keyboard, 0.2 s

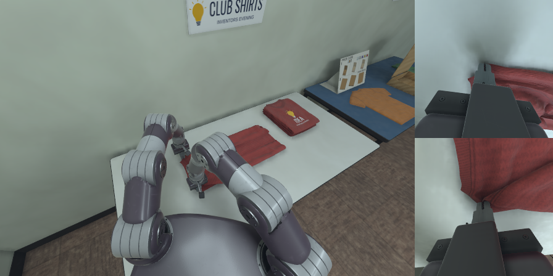R -50 814 327, 0 100 1, 89 -1 46, 3. L -156 816 535, 1 100 0, 89 0 46, 3. Base. Camera 839, 0 77 64, 100 0 0

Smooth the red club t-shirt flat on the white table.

R> d1 w1 x1 L> x3
